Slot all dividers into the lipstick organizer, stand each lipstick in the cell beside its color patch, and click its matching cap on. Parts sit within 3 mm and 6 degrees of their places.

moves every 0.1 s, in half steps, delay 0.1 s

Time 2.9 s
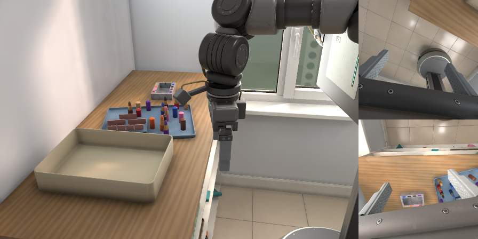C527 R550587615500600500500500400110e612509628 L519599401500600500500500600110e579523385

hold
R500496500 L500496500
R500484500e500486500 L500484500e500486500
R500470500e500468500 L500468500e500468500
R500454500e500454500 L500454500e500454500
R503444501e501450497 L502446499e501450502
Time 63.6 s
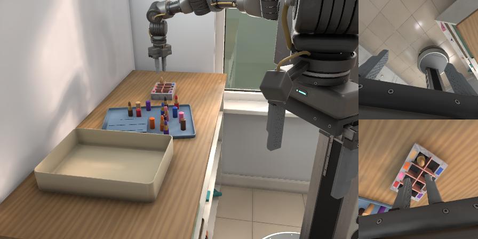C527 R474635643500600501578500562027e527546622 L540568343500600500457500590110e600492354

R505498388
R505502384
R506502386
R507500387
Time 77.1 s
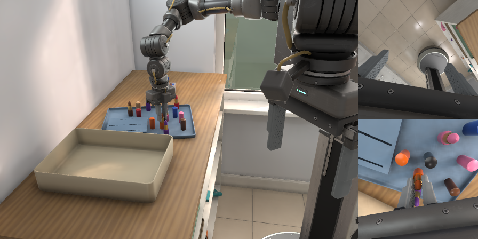C527 R478648544499600500578501562015e501551594 L539568343500600500457500590110e600492354

R500400509e507438519
R499412534e519432529 Le500500500
R497442571e536448547
R495474603e553478567
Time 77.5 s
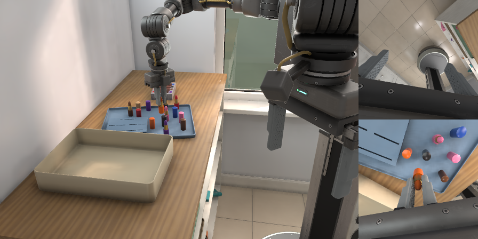C527 R478631548499600500578501562015e505540601 L540568343500600500457500590110e600492354

R493492617e559498567
R495498616
R494500614
R493500613
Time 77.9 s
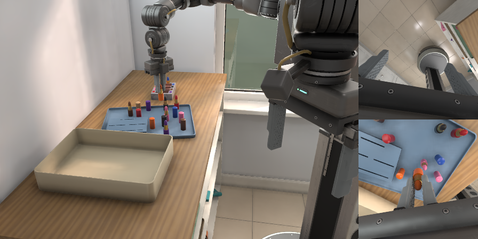C527 R477629571500600499578500562015e517540614 L539568343500600500457500590110e600492354

R492500611
R494500614
R494500614
R494500614
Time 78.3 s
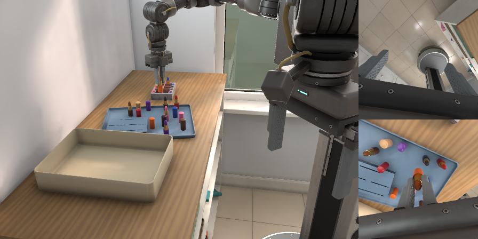C527 R475629593500600499578500562015e526542622 L540568343500600500457500590110e600492354

R493500613
R493498613
R493498613
R493500613
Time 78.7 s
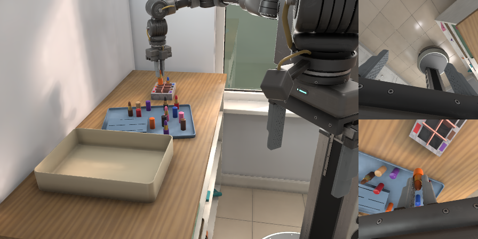C527 R474629619500600499578501562015e531544625 L540568343500600500457500590110e600492354

R493502613
R492508611
R491520609
R492536584
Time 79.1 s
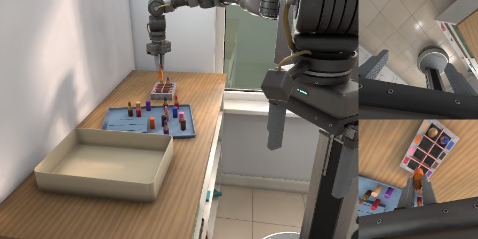C527 R473630638500600499578501562015e527544622 L540568343500600500457500590110e600492354

R493548546
R495546513
R498534501
R502518499
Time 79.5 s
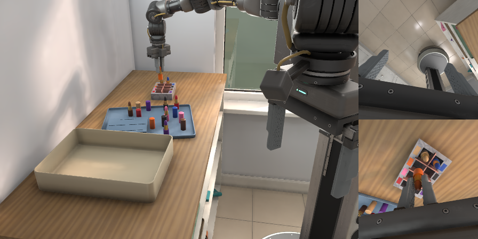C527 R472639647500600500578500562015e522548618 L539568343500600500457500590110e600492354

hold
hold
hold
hold
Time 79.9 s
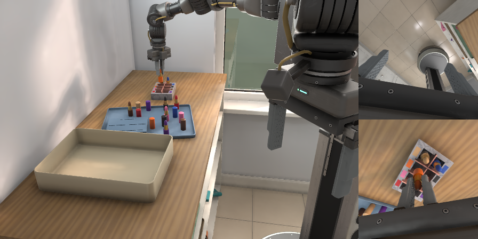C527 R472640647500600500578500562015e522548618 L539568343500600500457500590110e600492354

R500500500
R500508500
R500524500
R499540498
R500554500
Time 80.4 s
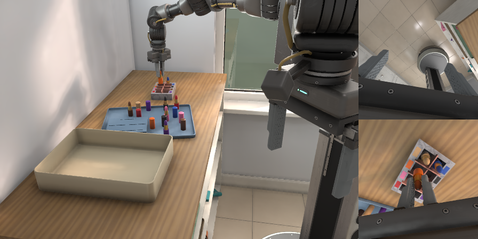C527 R472644647500600500578500562015e521550617 L540568343500600500457500590110e600492354

R500552500e486520489
R500540500
R500522500
R503512501
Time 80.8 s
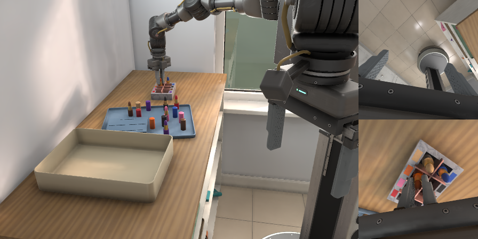C527 R472653647500600500578500562015e519553615 L539568343500600500457500590110e600492354

R500504500
hold
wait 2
R500500500500500500512
hold
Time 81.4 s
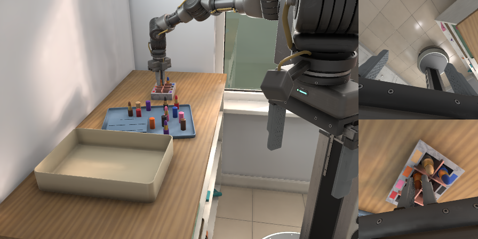C527 R472653647500600500578500562015e519554615 L540568343500600500457500590110e600492354

hold
hold
hold
hold
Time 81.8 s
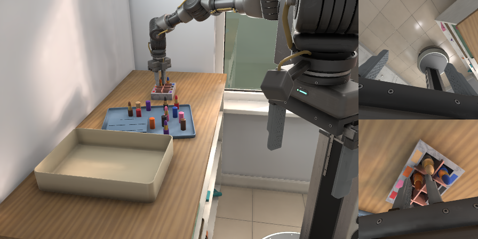C527 R472654647500600500578500562027e519554615 L540568343500600500457500590110e600492354

R500492500
R500480500
R500458500
R500434500
R503424483
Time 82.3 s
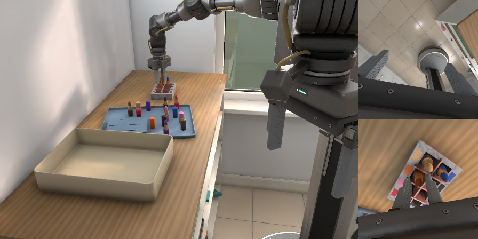C527 R471648647500600500578500562027e521550617 L539568343500600500457500590110e600492354

R508428454
R514448424
R515472408
R514490397
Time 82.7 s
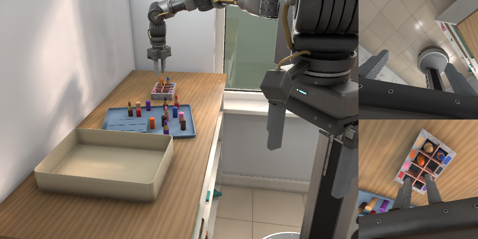C527 R473636637499600500578500562027e530545624 L540568343500600500457500590110e600492354

R514498393
R516500392
R519500393
R517502394
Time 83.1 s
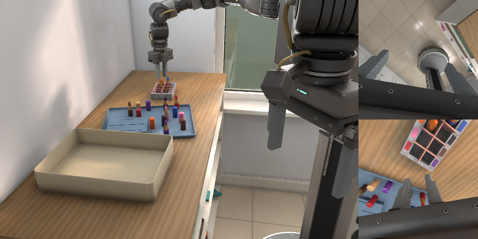C527 R476635616499600501578500562027e532544625 L539568343500600500457500590110e600492354

R516506392
R513516404
R511526423
R509530451
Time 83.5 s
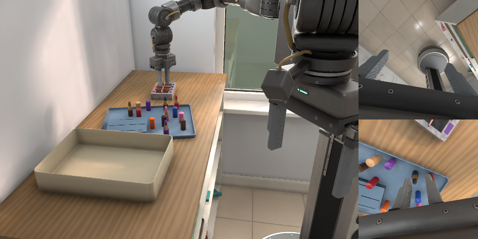C527 R479637596499600501578500562027e528545622 L540568343500600500457500590110e600492354

R504526476
R502518495
hold
hold
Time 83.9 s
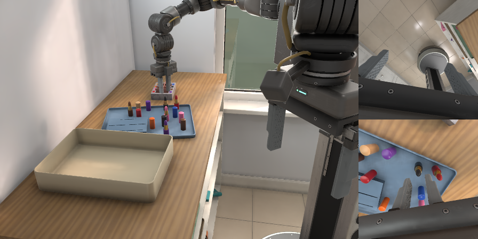C527 R480642592500600500578500562027e526545621 L539568343500600500457500590110e600492354

hold
hold
hold
hold
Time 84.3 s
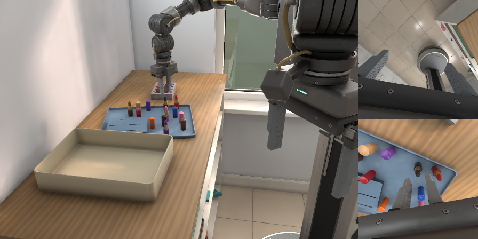C527 R480642592500600500578500562027e526545621 L540568343500600500457500590110e600492354

R499498498
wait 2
R500500500
hold
R501506502
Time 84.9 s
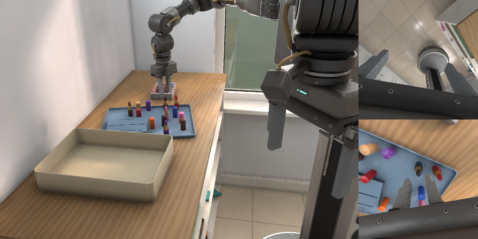C527 R480641592500600500578500562027e526545621 L540568343500600500457500590110e600492354

R501540502
R500574500
R500570500
R500542500
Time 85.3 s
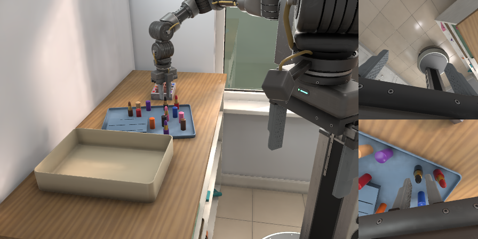C527 R480652592500600500578500562027e522548618 L540568343500600500457500590110e600492354

R501516502
hold
hold
hold
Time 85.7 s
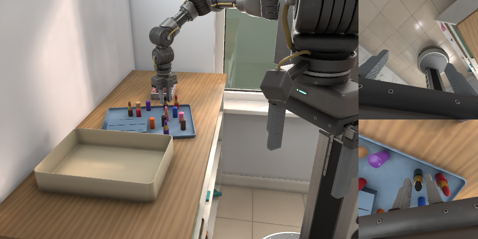C527 R480654592500600500578500562027e522549618 L540568343500600500457500590110e600492354

hold
R499500498500500500483
hold
hold
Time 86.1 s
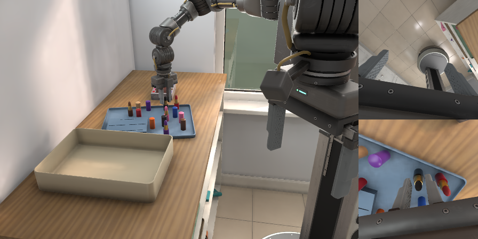C527 R480654592500600500578500562026e522549618 L539568343500600500457500590110e600492354

hold
hold
hold
R500492500500500500494
R500478500
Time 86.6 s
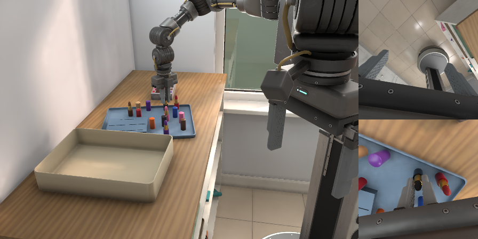C527 R480654592500600500578500562015e522549618 L539568343500600500457500590110e600492354

R500456500
R501434502
R502414504
R501404506
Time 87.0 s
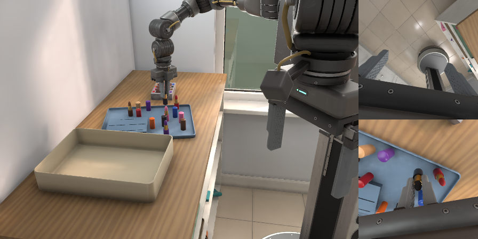C527 R480642592499600500578501562015e526546621 L540568343500600500457500590110e600492354

R501414529
R501442566
R501472598
R501490611
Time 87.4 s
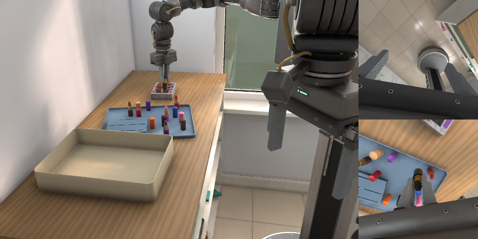C527 R480629602500600500578500562015e533544626 L540568343500600500457500590110e600492354

R500498614
R502500608
R501500606
R501500606
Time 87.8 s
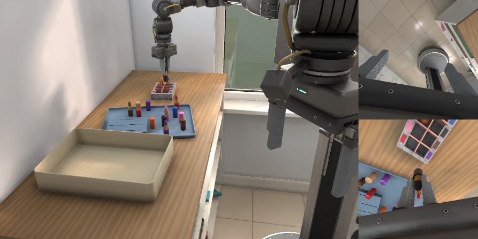C527 R480629624500600499578501562015e537544628 L540568343500600500457500590110e600492354

R499508607
R500522605
R500538582
R500550545
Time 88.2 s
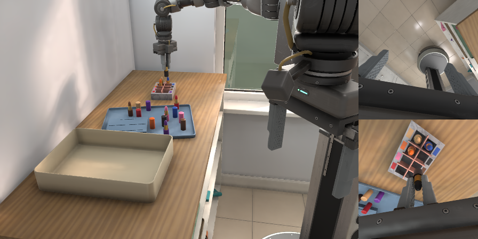C527 R480633644500600499579501562015e535544627 L540568343500600500457500590110e600492354

R499548512
R500534500
R501516497
R502506499
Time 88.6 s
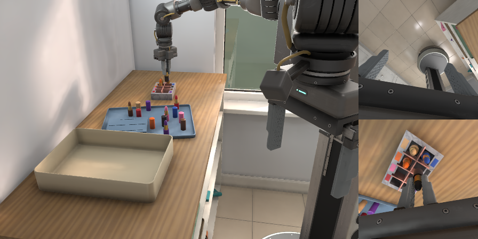C527 R480640646500600500578500562015e532546625 L539568343500600500457500590110e600492354

hold
hold
hold
R500514500
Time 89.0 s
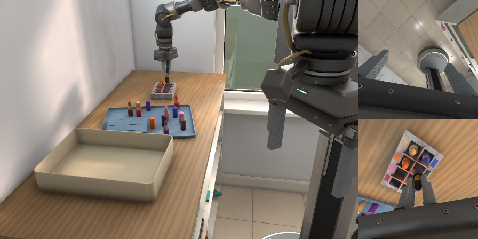C527 R480640646500600500578500562015e532546625 L539568343500600500457500590110e600492354

R502532499
R502550499
R500556500
R498546501
